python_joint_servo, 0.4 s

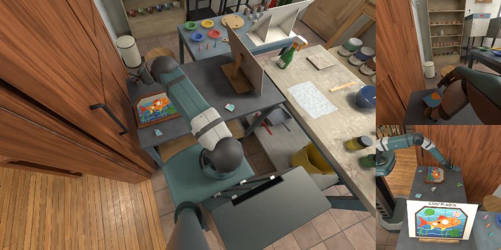R joints -11 72 69 -16 57, 810 187 35, 35 59 -73, 86 -51 0, 39, tips 15 10 124, 15 84 125, 6 43 74. Torso joints 718. Base. Camera -3 149 808, 40 -17 -90, -40 -92 0
arm.servo_j([-0.197, 1.259, 1.207, -0.275, 1.001])
arm.gripper.move(0.039)
arm.move_thumb(0.015, 0.010, 0.124)
arm.move_index(0.015, 0.084, 0.125)
arm.move_middle(0.006, 0.043, 0.074)
torso.move(0.718)
base.move(0.000, 0.000, 0.000)

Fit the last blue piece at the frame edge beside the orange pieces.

arm.servo_j([-0.196, 1.258, 1.208, -0.275, 1.000])
arm.gripper.move(0.038)
arm.move_index(0.015, 0.083, 0.125)
arm.move_middle(0.006, 0.043, 0.073)
torso.move(0.716)
